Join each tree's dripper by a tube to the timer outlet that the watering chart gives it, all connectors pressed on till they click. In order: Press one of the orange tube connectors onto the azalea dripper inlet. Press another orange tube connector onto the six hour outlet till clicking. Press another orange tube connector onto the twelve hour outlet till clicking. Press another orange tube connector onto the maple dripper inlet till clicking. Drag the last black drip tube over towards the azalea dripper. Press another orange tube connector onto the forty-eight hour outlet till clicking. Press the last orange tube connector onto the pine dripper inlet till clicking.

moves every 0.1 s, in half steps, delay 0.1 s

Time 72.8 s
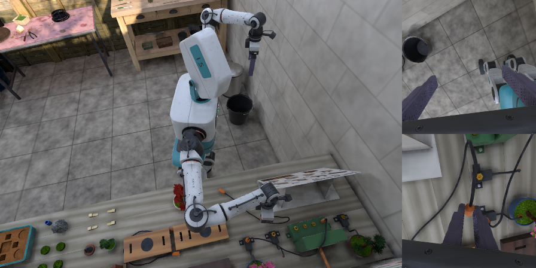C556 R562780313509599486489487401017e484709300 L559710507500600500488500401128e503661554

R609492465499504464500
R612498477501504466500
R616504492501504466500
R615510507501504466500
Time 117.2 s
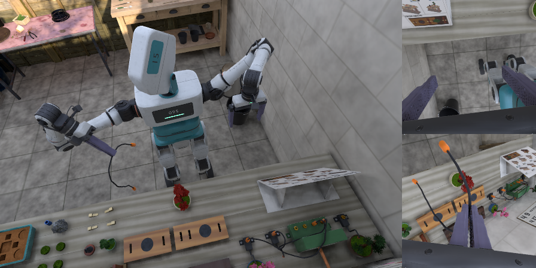C556 R399692360556582487580443481005e330703386 L540710409500600500403500475128e563661478

hold
hold
hold
hold
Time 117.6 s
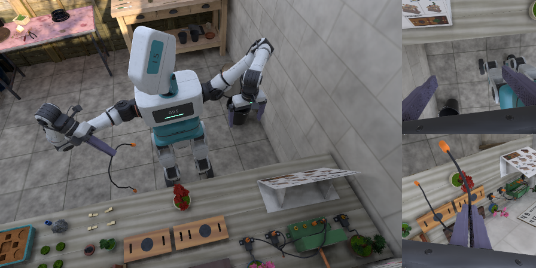C556 R399692360556582487580443481005e330703386 L540710409500600500403500475128e563661478

hold
hold
hold
hold
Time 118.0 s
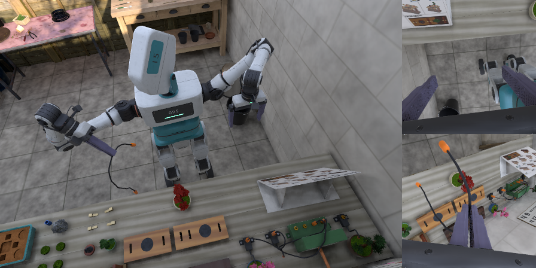C556 R399692360556582487580443481005e330703386 L540710409500600500403500475128e563661478

hold
hold
hold
hold
